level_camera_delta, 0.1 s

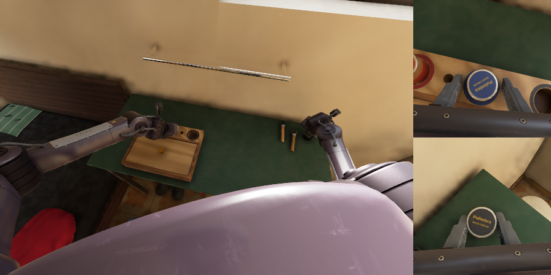R 527 673 429, 47 82 32, 56 0 -83, 43. L -180 648 437, 4 82 56, 100 0 -8, 64. Base. Camera 724, 0 86 51, 100 0 0

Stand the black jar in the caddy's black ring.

R500499500500500500490 L500499500500500500500 B500500500
